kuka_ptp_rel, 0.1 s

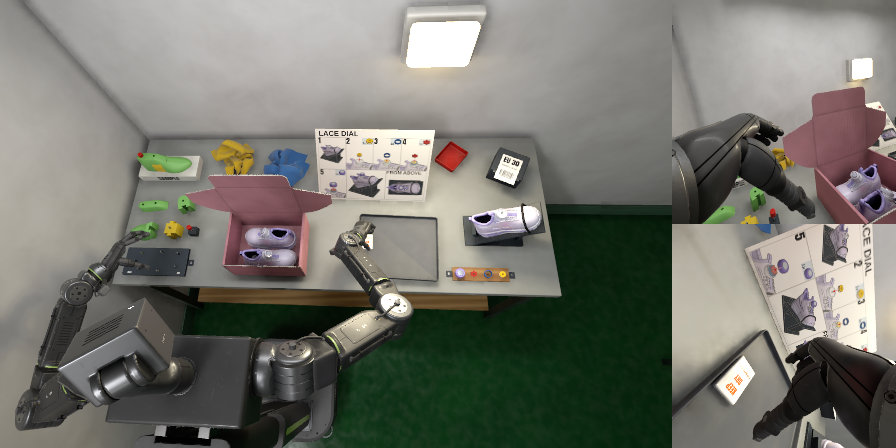R joints 37 50 -68 85 9 -58 49, 539 -370 87, 0 -47 -88, 100 0 0, 58, tips 13 -10 103, 13 86 105, 5 36 63, -8 34 55, -18 33 50. L joints -42 48 37 131 97 -35 -2, 390 296 342, 32 -64 -70, -91 1 -42, 81, tips 13 10 103, 18 -89 104, 3 -90 105, -10 -90 102, -24 -88 86. Torso joints 880. Base. Camera 64 -358 1389, 37 8 -93, 3 -100 -7

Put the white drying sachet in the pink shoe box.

R: PTP_REL {A1 -0.49, A2 -1.45, A3 -0.14, A4 -2.57, A5 -1.07, A6 1.42, A7 0.55}
R: GRIP(49.3)
R: SET_thumb({thumb_x 0.0, thumb_y -3.1, thumb_z -0.7})
R: SET_index({index_x 0.0, index_y 2.1, index_z -0.7})
